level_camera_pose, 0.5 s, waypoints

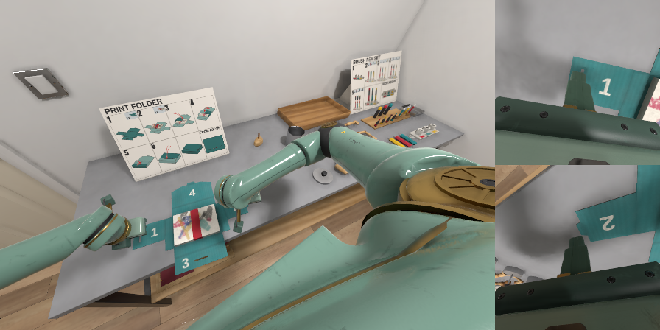R -3 535 291, 14 91 38, -97 21 -12, 0. L -367 553 182, -23 94 25, 94 14 32, 0. Base. Camera 581, 0 76 65, 100 0 0
R499634323514591538403521488000 L408638295477594525594514532000 B500500500

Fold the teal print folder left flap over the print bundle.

R503638325517580558413540471000
